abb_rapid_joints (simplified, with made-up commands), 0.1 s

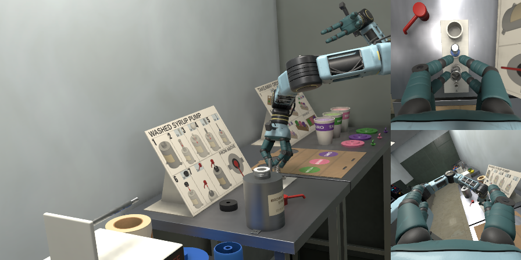R joints 47 21 -6 106 113 -86 85, 426 -62 1306, -13 99 -7, 89 9 -44, 112, tips 19 -66 131, 19 66 131, -19 66 131, -19 -66 131. L joints 85 47 -109 92 -107 87 59, 476 320 885, -7 39 -92, 98 17 0, 8, tips 19 13 130, 19 -11 129, -19 -18 131, -19 18 131. Torso joints 745. Base. Camera -540 1659 1389, 70 -68 -21, -71 -70 -9
T_ROB_R: MoveAbsJ [46.8,21.2,-6.5,106.1,113.3,-85.8,84.7], v10, fine, tool0;
T_ROB_R: g_MoveTo 111.7;
T_ROB_R: Set_thumb [18.6,-65.8,131.2];
T_ROB_R: Set_index [18.6,65.7,131.2];
T_ROB_R: Set_middle [-18.6,65.7,131.2];
T_ROB_R: Set_ring [-18.6,-65.7,131.2];
T_ROB_L: MoveAbsJ [84.9,47.2,-108.6,92.3,-107.3,87.3,59.4], v10, fine, tool0;
T_ROB_L: g_MoveTo 7.9;
T_ROB_L: Set_thumb [18.6,12.8,129.6];
T_ROB_L: Set_index [18.6,-11.4,128.7];
T_ROB_L: Set_middle [-18.6,-17.5,130.9];
T_ROB_L: Set_ring [-18.6,18.1,130.9];
Set_torso [745.2];
Set_base [0.0,0.0,0.0];

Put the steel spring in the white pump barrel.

T_ROB_L: MoveAbsJ [90.4,50.2,-106.0,97.0,-104.5,93.6,57.4], v300, fine, tool0;
T_ROB_L: g_MoveTo 16.4;
T_ROB_L: Set_thumb [18.6,16.3,130.6];
T_ROB_L: Set_index [18.6,-16.5,130.7];
T_ROB_L: Set_middle [-18.6,-16.3,130.8];
T_ROB_L: Set_ring [-18.6,16.0,130.9];
